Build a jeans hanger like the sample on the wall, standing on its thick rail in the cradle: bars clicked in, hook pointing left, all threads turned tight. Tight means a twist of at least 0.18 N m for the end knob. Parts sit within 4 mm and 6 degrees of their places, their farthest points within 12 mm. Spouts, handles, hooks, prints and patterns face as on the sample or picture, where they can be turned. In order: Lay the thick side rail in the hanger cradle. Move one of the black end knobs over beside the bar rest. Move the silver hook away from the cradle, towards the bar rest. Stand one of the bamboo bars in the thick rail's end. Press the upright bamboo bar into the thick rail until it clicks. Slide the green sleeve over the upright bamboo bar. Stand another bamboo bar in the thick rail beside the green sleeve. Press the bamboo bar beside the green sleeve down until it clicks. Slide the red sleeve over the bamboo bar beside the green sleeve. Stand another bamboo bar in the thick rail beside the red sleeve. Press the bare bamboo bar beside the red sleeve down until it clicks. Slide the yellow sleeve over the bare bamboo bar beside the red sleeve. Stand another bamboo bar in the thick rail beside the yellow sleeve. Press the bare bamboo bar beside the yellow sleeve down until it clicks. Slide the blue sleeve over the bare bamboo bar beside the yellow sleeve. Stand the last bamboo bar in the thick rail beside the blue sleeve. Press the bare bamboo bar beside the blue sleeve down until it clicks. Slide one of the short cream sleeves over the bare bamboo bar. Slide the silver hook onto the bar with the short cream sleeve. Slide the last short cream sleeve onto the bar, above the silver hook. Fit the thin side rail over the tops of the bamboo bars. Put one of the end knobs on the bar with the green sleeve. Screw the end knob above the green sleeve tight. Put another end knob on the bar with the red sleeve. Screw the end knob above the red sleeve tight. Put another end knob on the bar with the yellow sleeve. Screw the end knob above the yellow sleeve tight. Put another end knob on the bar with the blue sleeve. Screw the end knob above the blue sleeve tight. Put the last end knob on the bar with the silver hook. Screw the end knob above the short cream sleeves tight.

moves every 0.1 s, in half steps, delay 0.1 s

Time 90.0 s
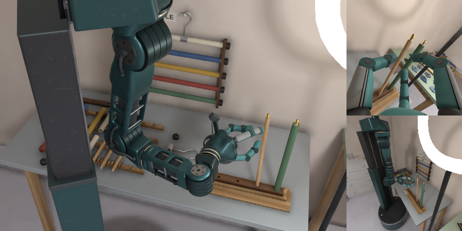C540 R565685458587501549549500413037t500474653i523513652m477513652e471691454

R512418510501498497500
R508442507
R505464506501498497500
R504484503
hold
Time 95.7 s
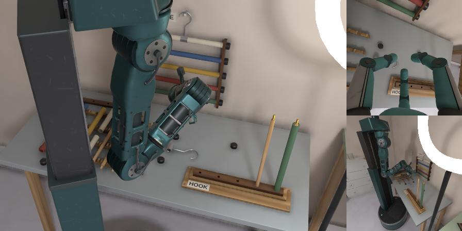C540 R520708507528582551588499453035t500474653i522513652m478513652e475692432

R394538529479490513500
R392538525481490512500
R392536525481490512500
R391536523483492511500
R393534523483492511500
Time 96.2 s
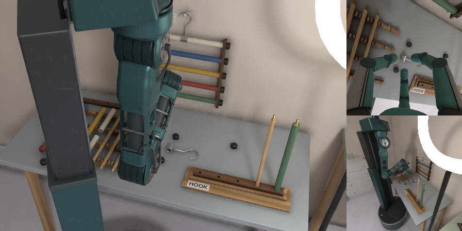C540 R490719514515593534592499461035t500474653i522513652m478513652e485693429

R392536521482492509500
R390534522482494509500
R389534520484494508500
R391534519484494508500
R390534517484494508500
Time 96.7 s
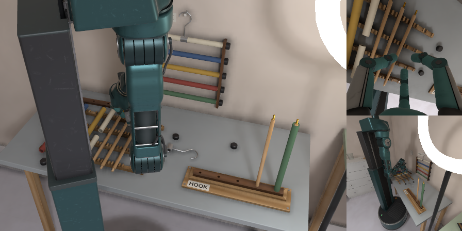C540 R464727518509597522594499466035t500474653i522513652m478513652e487693439

R390534517484494508500
R390534517484494508500
R393532518484494508500
R401528516486494507500
R417524513487496506500
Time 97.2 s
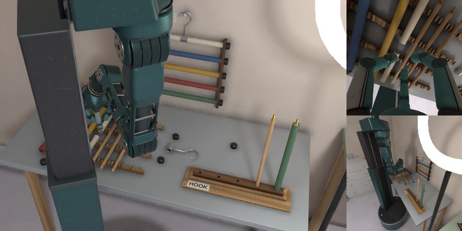C540 R436736522503600507596499471035t500474653i522513652m478513652e480692455

R441516507491498504500
R464508505
R484504504499498503500
hold
hold
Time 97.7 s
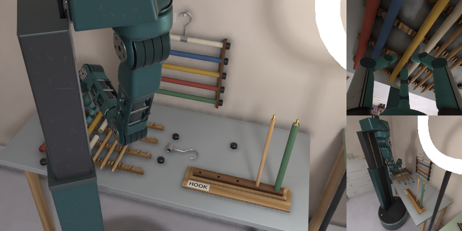C540 R422740524501600500596499473035t500474653i522513652m478513652e474690463

hold
R499500498 B499500499
B491500499
B476500499
B460500500
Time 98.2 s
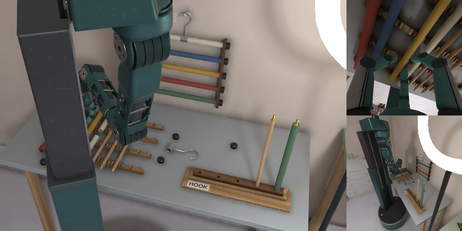C540 R421740523500600500596500473035t500474653i522513652m478513652e473690463

B449500500
R492500497 B446500499
B449500499
B461500499
B477500500
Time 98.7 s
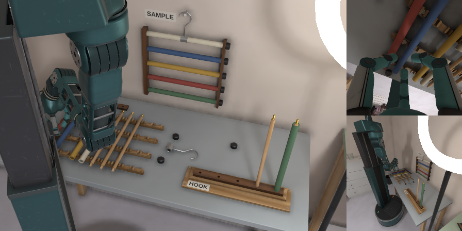C540 R398740516501600501596500473035t500474653i522513652m478513652e450690456

hold
hold
hold
hold
hold
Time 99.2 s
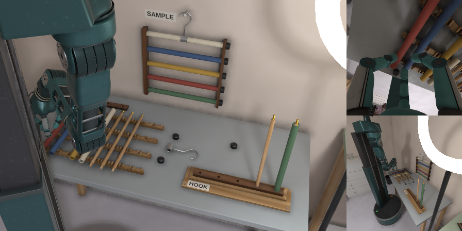C540 R394740515500600500596500473035t500474653i522513652m478513652e445690454

hold
hold
hold
R503506501
R500516500
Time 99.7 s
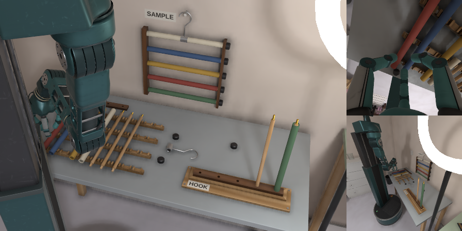C540 R393740515500600501596500473035t500474653i522513652m478513652e445690454

R500530500
R500540500
R503544501
R503540501
R500530500
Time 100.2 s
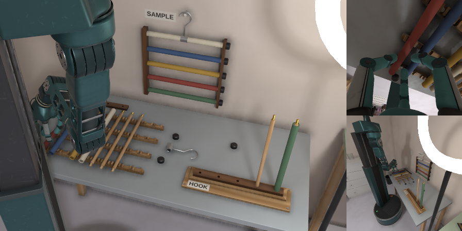C540 R393748515500600500596500473035t500474653i522513652m478513652e445690454

R500520500
R500510500
R500504500
hold
hold
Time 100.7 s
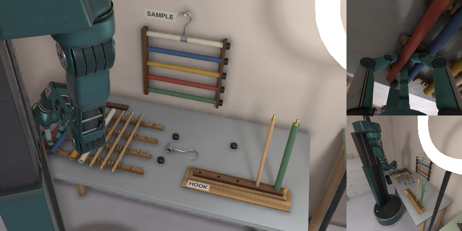C540 R393752515500600500596500473035t500474653i522513652m478513652e445690454

Rt500505502i496498501m504498501
hold
Rt500507500i495497500m505497500
Rt500509499i494496499m506496499
Rt500511497i493496498m507496498
Rt500512497i492496498m507496498
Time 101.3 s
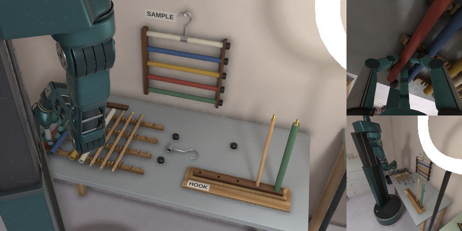C540 R393752515500600501596500473027t500479656i519511654m481511654e445690454

Rt500515494i491495496m509495496
Rt500517492
Ri491495496m509495496
hold
hold
